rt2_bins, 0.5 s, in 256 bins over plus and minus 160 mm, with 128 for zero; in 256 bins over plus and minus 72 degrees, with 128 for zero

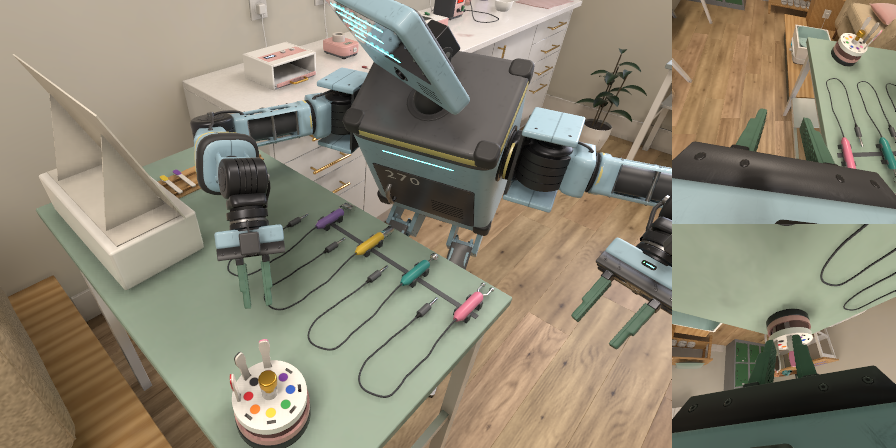R 650 -90 118, 50 44 -74, -66 75 0, 24. L 475 401 172, 69 -33 -65, -43 -90 0, 47. Base. Camera 1007 271 685, -67 -39 -63, -50 86 0

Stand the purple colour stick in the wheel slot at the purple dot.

0 60 42 142 139 141 122 199 128 128 128 128 128 128 145 128 128 128
